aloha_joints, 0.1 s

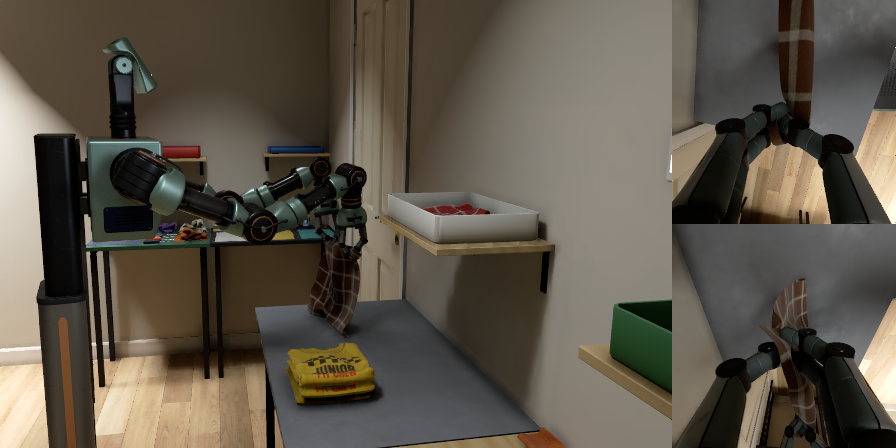R joints 59 -14 56 -1 -109 -162, 680 -86 1011, 10 13 -99, -99 14 -8, 0, tips 0 -2 145, 12 4 146, -12 3 147. L joints 59 -10 56 8 -108 8, 682 89 1013, 8 -24 -97, -99 5 -9, 0, tips 0 0 143, 12 -4 147, -12 -4 147. Torso joints 723. Base. Camera -28 -1654 1413, 38 91 -18, 92 -38 1
[1.035, -0.178, 0.976, 0.143, -1.889, 0.143, 0.00, 0.000, 0.000, 0.143, 0.012, -0.004, 0.147, -0.012, -0.004, 0.147, 1.030, -0.236, 0.985, -0.018, -1.895, -2.823, 0.00, 0.000, -0.002, 0.145, 0.012, 0.004, 0.146, -0.012, 0.003, 0.147, 0.723, 0.000, 0.000, 0.000]

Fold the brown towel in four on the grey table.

[1.022, -0.181, 1.011, 0.140, -1.907, 0.144, 0.00, 0.000, -0.021, 0.129, 0.012, 0.016, 0.136, -0.012, 0.017, 0.135, 1.017, -0.241, 1.019, -0.024, -1.913, -2.825, 0.00, 0.000, 0.023, 0.129, 0.012, -0.015, 0.136, -0.012, -0.019, 0.135, 0.723, 0.001, 0.000, 0.000]
